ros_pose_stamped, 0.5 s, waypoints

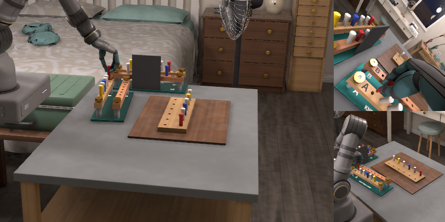R 356 289 118, 0 -1 -100, 100 8 0, 3, tips 13 32 104, 18 45 105, 4 50 105. Base. Camera 834 -1588 662, -13 93 -34, 99 15 2
pose: {position: {x: 0.3558, y: 0.2888, z: 0.1177}, orientation: {x: 0.677, y: 0.736, z: -0.003, w: 0.001}}
gripper: {position: 0.0026}
thumb: {thumb_x: 0.0128, thumb_y: 0.0322, thumb_z: 0.1041}
index: {index_x: 0.0175, index_y: 0.0449, index_z: 0.1051}
middle: {middle_x: 0.0035, middle_y: 0.0499, middle_z: 0.1048}
base: {forward: 0.0000, left: 0.0000, turn_left: 0.000}

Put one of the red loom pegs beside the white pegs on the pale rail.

pose: {position: {x: 0.3519, y: 0.2906, z: 0.1144}, orientation: {x: 0.677, y: 0.736, z: -0.004, w: 0.000}}
gripper: {position: 0.0000}
thumb: {thumb_x: 0.0139, thumb_y: 0.0422, thumb_z: 0.1005}
index: {index_x: 0.0169, index_y: 0.0384, index_z: 0.1027}
middle: {middle_x: 0.0033, middle_y: 0.0463, middle_z: 0.1033}
base: {forward: -0.0001, left: 0.0000, turn_left: 0.000}
